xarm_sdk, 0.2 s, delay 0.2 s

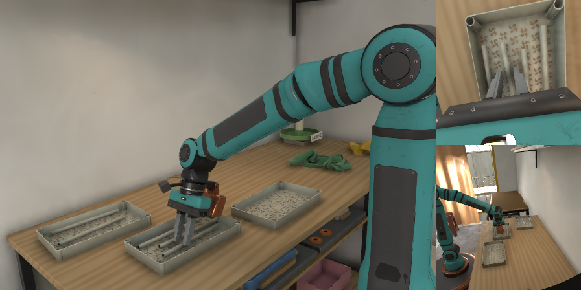R 559 -4 26, 5 35 -94, 99 -14 0, 24. Base. Camera -16 685 518, 53 -81 -26, -84 -54 -4
arm.set_servo_cartesian([559.3, -4.4, 25.7, -180.0, -20.6, 82.1])
arm.set_gripper_position(182)
base.move(0.0, 0.0, 0.0)

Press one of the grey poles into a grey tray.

arm.set_servo_cartesian([559.1, -4.5, 18.5, -180.0, -20.6, 82.0])
base.move(-0.1, -0.2, 0.0)
